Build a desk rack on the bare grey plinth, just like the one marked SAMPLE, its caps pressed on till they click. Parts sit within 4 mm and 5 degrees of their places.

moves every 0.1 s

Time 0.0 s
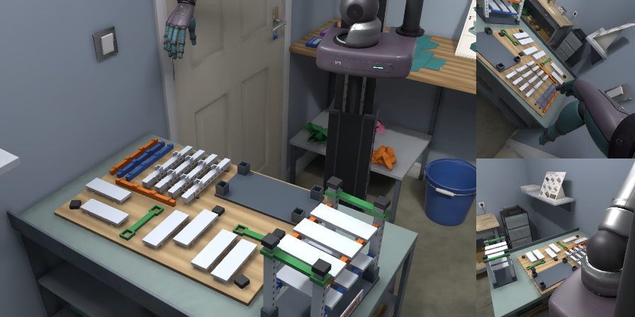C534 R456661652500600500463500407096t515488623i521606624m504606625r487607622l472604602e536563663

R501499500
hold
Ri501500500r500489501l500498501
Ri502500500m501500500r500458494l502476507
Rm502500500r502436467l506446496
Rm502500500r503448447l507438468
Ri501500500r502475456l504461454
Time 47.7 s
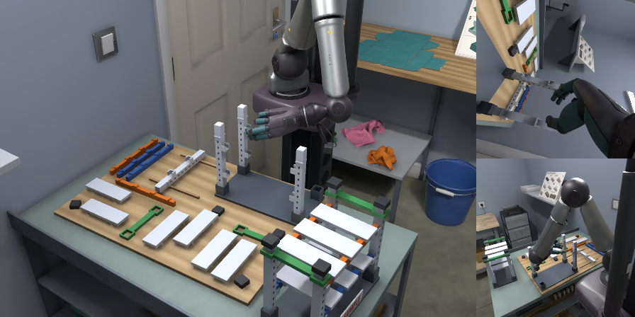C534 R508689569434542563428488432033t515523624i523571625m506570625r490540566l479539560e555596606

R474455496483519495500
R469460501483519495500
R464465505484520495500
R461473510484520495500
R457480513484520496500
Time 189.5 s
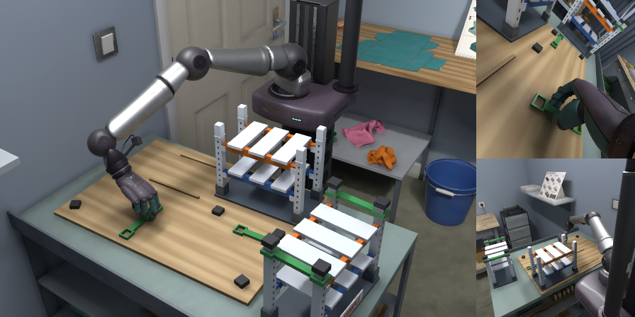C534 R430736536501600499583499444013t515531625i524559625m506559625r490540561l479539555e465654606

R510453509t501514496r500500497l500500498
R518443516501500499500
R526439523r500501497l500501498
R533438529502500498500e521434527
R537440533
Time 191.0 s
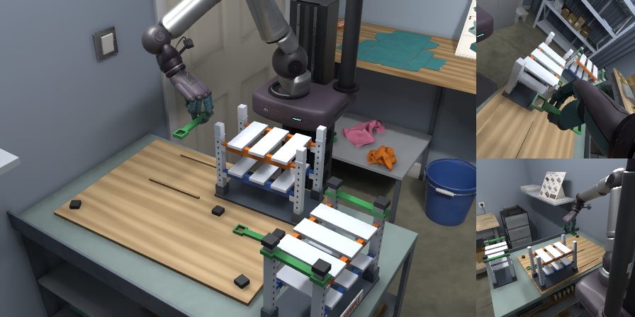C534 R471677569500600500583500444013t515531625i524559625m506559625r490542556l478542551e504593639

R563484526
R558492521
R545498515
R532500511500500499500
R519500507
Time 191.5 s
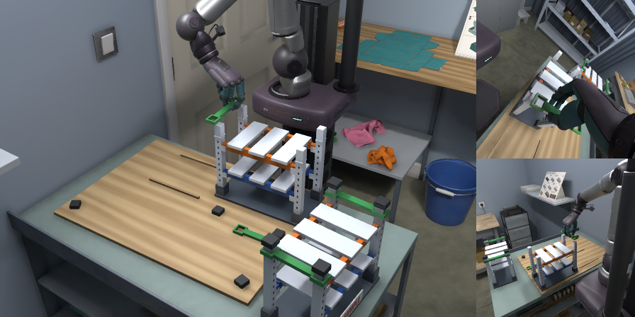C534 R492673577499600500583500444013t515531625i524559625m506559625r490542556l478542551e525586644

R510500504
hold
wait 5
R499500501
hold
hold
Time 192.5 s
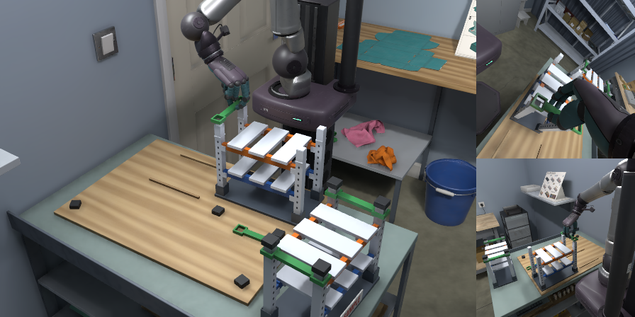C534 R494674578500600500583500444013t515531625i524559625m506559625r490542556l478542551e527586645

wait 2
R501503501499500501500
R502507501497500502500
R502511501
R502515501
R501519501t500514496i498493498m500494498r500501500
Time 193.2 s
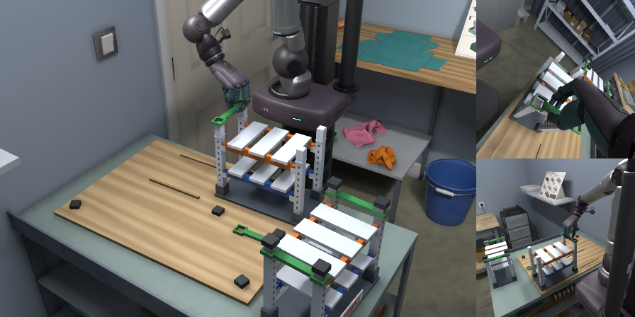C534 R494677578499600498583500444013t515531625i524559625m506559625r490542556l478542551e528586645

R500522501
R500522501
R500519501
R501513501
R501508501
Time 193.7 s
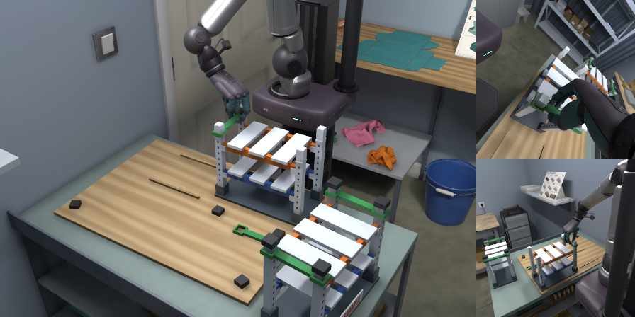C534 R494684578499600497583500444013t514531624i523559625m506560626r490543556l478542551e523586644

hold
hold
hold
Rt501510497i500495498m500495498
Rt500503499i500498499m500498499
Rt500499500i500501500m500501500
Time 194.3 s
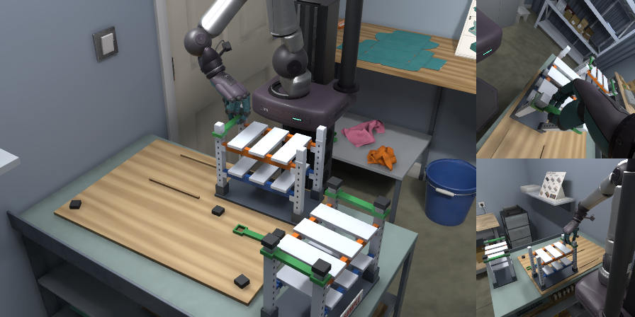C534 R495685578498600497583500444014t514530625i523559625m506559625r490543556l478542551e523586644

Rt500497500i499504500m500504500
Rt500496500i500506500m500506500
Rt501493500i500509500m500509500r500499502l500498504
Rt501496500r500498506l500499503
Rt501499500m500504500r500499504l501498506
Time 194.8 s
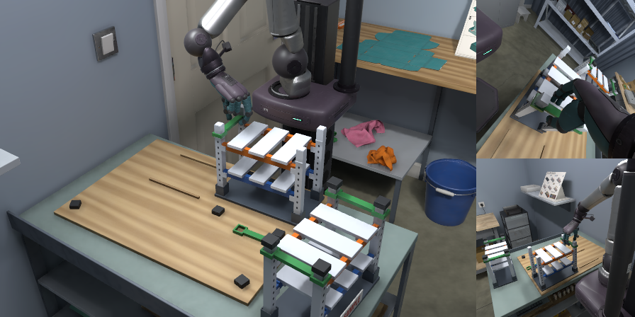C534 R495685578498600497583500444030t515523625i523569625m506569625r490541560l478541554e523587644

R500498501i501501500r500499503l501500503
R500491500r500500502l500500503
R500482498499499499500l500500502
R501474488498495498500r500500502
R502470476497490496500r500500502
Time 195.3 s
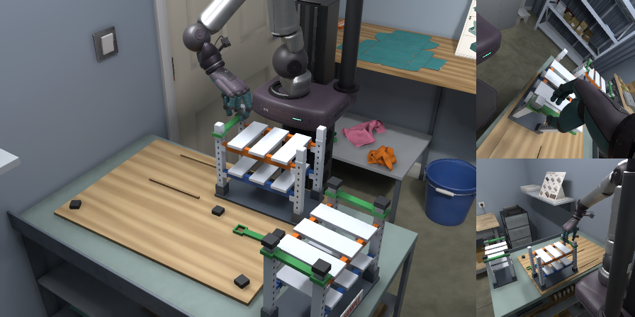C534 R495681577499600497584499445030t515524625i524569625m506569625r490541563l478540558e524586644

R503474461496484495500r500500502l500500501
R503481450495480495500r500500502
R503492442494477496500
R502502439494475497500l501499501
R502512440495475499500r500499501
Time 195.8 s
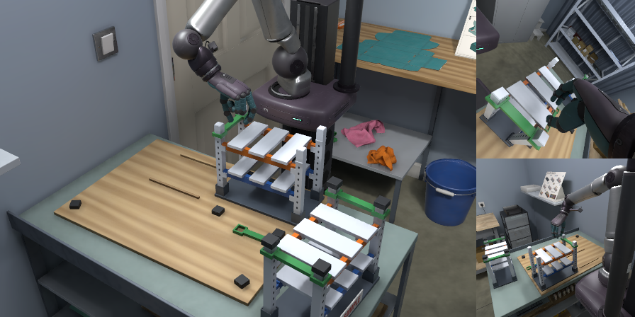C534 R496675558506599491594491468030t515525625i524569625m506569625r490541565l478540559e508591636

R502519443495475501500
R503525448496475503500
R504529453496475505500
R505532458497475506500
R506534463498475506500
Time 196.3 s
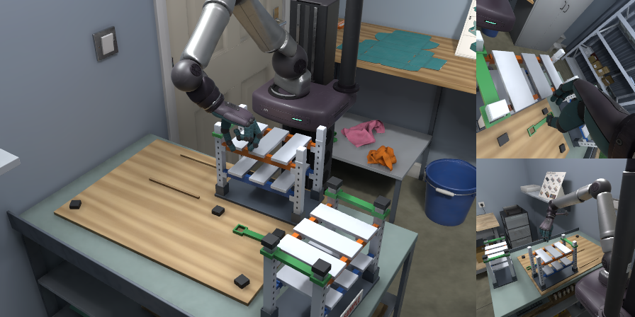C534 R497685536506599489600494505030t515525625i524569625m506569625r490540566l479539560e492604618

R507536468499475506500
R507537471500475506500
R508537474500475506500
R508537476501475506500
R509537478501475505500
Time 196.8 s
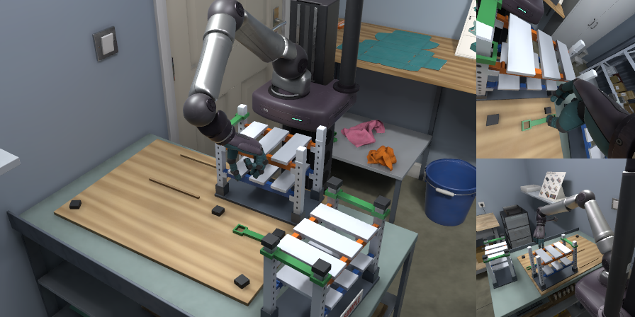C534 R500700525502600490592501538030t515525625i524569625m506569625r490540566l479539560e490618600

R510537479502475504500
R510538480502474504500
R511539480503474503500
R511539481504475503500
R511539481504475502500
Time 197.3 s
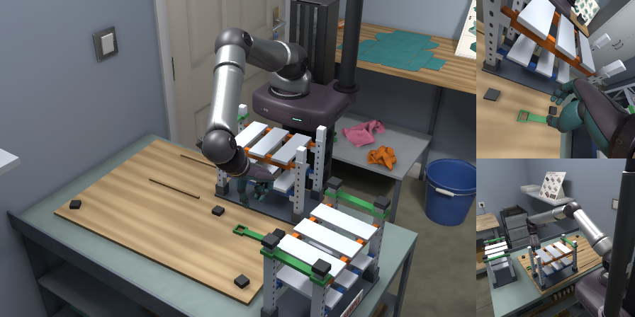C534 R504713518501600494576503564030t515525625i524569625m506569625r490540566l479539560e494633583

R511536482504477502500
R510532484504480501500
R507525488503485501500
R505517493502490500500
R502510496501494500500
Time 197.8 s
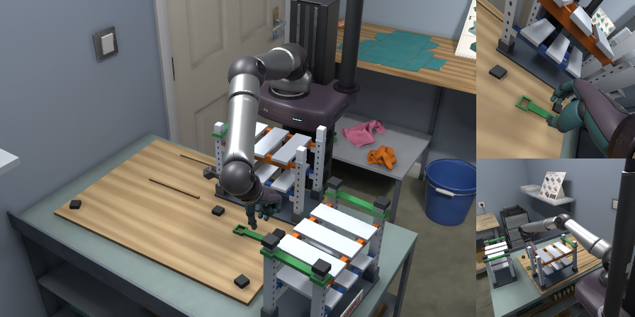C534 R507726512501600499557500582030t515525625i524569625m506569625r490540566l479539560e502648571

hold
hold
hold
hold
R501507501500499500500
R501515501
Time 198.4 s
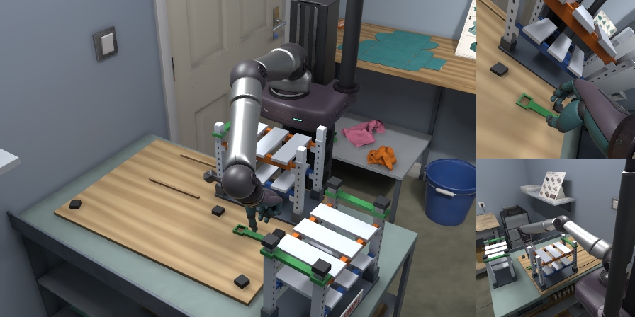C534 R507727511501600500556500583030t515525625i524569625m506569625r490540566l479539560e503651570

R501523502
R500525502
R500524502
R499520502
R500514502
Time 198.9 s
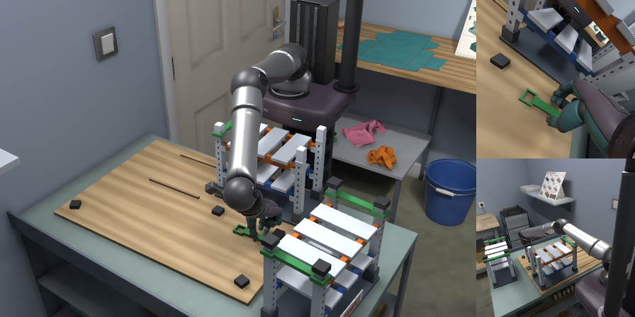C534 R508735511501600500555500584030t515525625i524569625m506569625r490540566l479539560e504656568

hold
hold
Rt500506500i500496500m500495500
hold
Ri500496500m500495500
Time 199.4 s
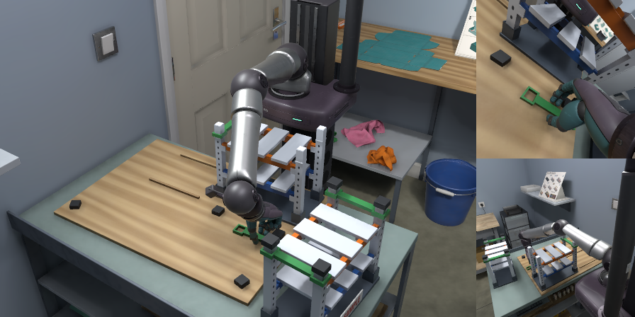C534 R508738511500600500555500584024t515527625i524566625m506566625r490540566l479539560e504657568

Rt500506499i500495500m500495500
Rt500506499m500495500
Rt500506500i500495500m500495500
Rt500499500i500495500m500499500
Rt500501500i500499500m500499500
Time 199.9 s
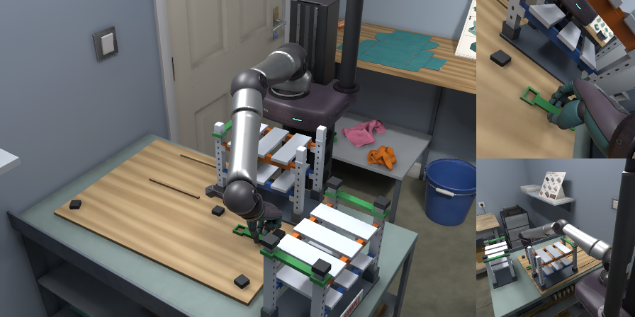C534 R508738511500600500555500584015t515531625i524561626m506561626r490540566l479539560e504657568

Rt500506498i499498499m500497498r500500499
Rt501512497i499497499m500494498r500500497l500500498
R499498501t501515495i499495498m499493497l501500497
R500491501r500500497
R500481502500501500500i499494498m499493497r500500497l501501497
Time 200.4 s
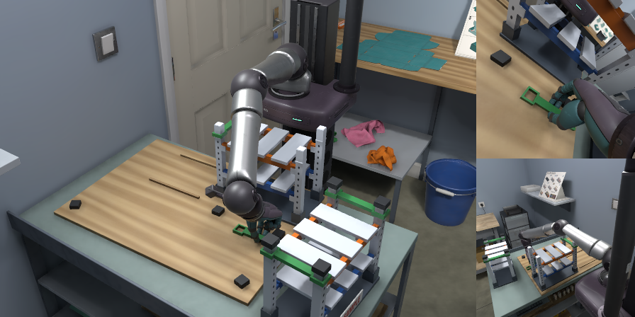C534 R507738511500600500555500584013t515532624i524561625m506560625r490540563l479539557e504657568

R499466502499504500500t501513496r500500497
R497454502499508500500r500500497l500500498
R496446502499514500500r500500497l500500498
R496443503499519500500
R496443504498523500500r500501498l500501498
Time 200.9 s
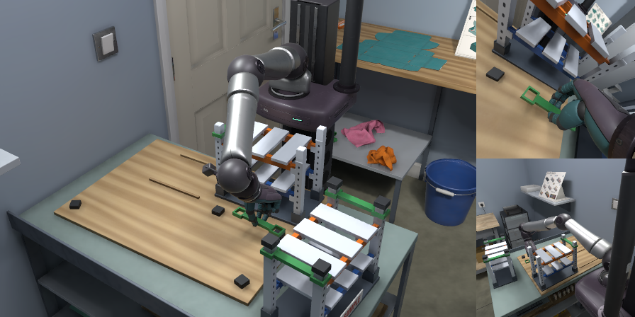C534 R507722511500600499565501576013t515532624i524561625m506560625r490540559l479540554e501647572

R498443504498525500500
R501444505499526500500
R505445505500526500500r500501499l500501499
R509446506500526500500
R513446508500526500500
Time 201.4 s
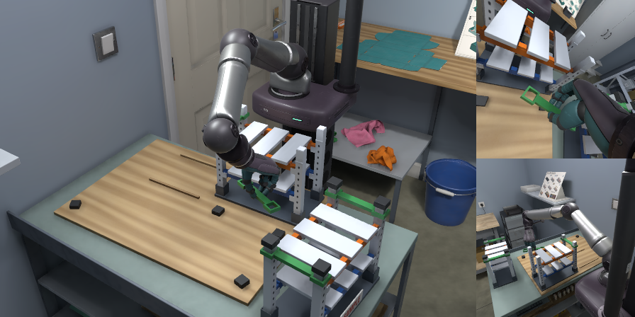C534 R507701512499600498586502551013t515532624i524561625m506560625r490541557l478541552e497632582

R517447510500526500500r499501499l500501499
R520449512500526500500
R523451514500526500500
R525454517500526500500
R528458520501526500500
